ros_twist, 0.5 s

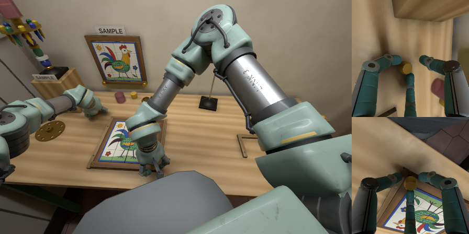R 351 -34 40, 0 0 -100, 41 91 0, 38, tips 0 -27 146, 24 13 147, -23 13 146. L 782 174 22, 59 5 -81, 80 9 59, 41, tips 0 28 147, 25 -14 146, -24 -14 147. Base. Head -21 47. Camera 100 -28 571, 63 -25 -73, -36 -93 0

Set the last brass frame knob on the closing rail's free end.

right_twist: {linear: {x: 0.000, y: 0.000, z: 0.000}, angular: {x: 0.00, y: 0.00, z: 0.00}}
right_gripper: {position: 0.038}
right_thumb: {thumb_x: 0.000, thumb_y: 0.000, thumb_z: 0.000}
right_index: {index_x: 0.000, index_y: 0.000, index_z: 0.000}
right_middle: {middle_x: 0.000, middle_y: 0.000, middle_z: 0.000}
left_twist: {linear: {x: 0.001, y: -0.002, z: -0.002}, angular: {x: 0.00, y: 0.00, z: 0.00}}
left_gripper: {position: 0.021}
left_thumb: {thumb_x: 0.000, thumb_y: -0.022, thumb_z: -0.006}
left_index: {index_x: -0.027, index_y: 0.019, index_z: -0.008}
left_middle: {middle_x: 0.025, middle_y: 0.017, middle_z: -0.008}
cmd_vel: {linear: {x: 0.000, y: 0.000}, angular: {z: 0.000}}
head: {pan: 0.00, tilt: 0.00}
